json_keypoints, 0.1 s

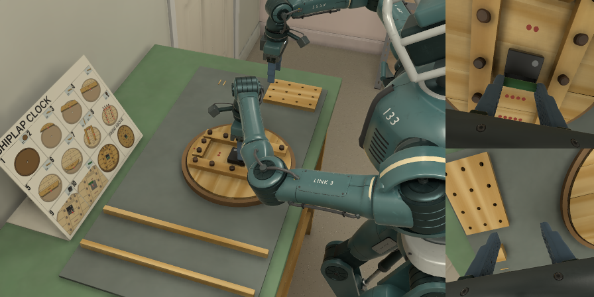R 421 -383 159, 0 0 -100, 9 100 0, 59. L 454 -120 73, 0 0 -100, -9 -100 0, 45. Base. Camera 244 915 1054, 19 -71 -68, -97 -24 -1
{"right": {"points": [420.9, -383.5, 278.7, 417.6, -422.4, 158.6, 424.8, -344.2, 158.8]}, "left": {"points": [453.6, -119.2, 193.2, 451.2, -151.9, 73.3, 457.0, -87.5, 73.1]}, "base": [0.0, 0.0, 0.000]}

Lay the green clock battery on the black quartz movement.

{"left": {"points": [453.8, -118.8, 186.3, 451.9, -146.4, 66.3, 456.8, -92.0, 66.2]}, "base": [0.0, -0.1, 0.000]}
